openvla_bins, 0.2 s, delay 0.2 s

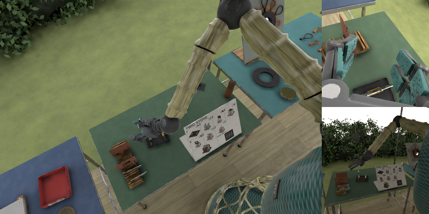R -123 122 967, -69 22 69, 22 -84 49, 70. Base. Camera 1042, -7 -53 -85

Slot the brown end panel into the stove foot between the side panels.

115 134 125 126 112 103 160 128 128 128
